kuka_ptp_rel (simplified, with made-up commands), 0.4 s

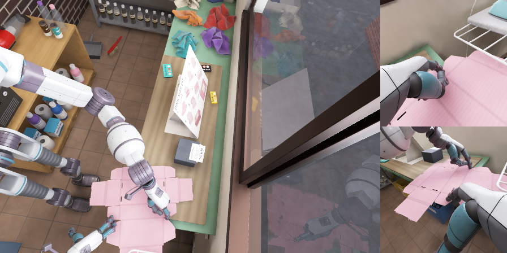R joints -3 44 -5 119 75 -61 6, 413 -207 851, -32 53 -79, 91 41 -9, 119, tips 22 -24 146, 30 141 147, 6 142 148. L joints 46 18 -50 94 31 -71 42, 666 -92 849, -19 -24 -95, -96 25 12, 0, tips 45 -96 117, 41 -136 149, 7 -50 80. Torso joints 550. Base. Camera 734 -185 1949, 3 44 -90, 98 14 11

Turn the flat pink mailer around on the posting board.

R: PTP_REL {A1 -1.35, A2 1.50, A3 2.24, A4 -1.34, A5 3.22, A6 0.09, A7 -2.77}
R: SET_middle({middle_x -0.5, middle_y -1.5, middle_z 0.6})
L: PTP_REL {A1 -3.41, A2 5.31, A3 1.55, A4 6.69, A5 1.05, A6 -0.62, A7 0.17}
L: SET_index({index_x -0.6, index_y 1.1, index_z 0.9})
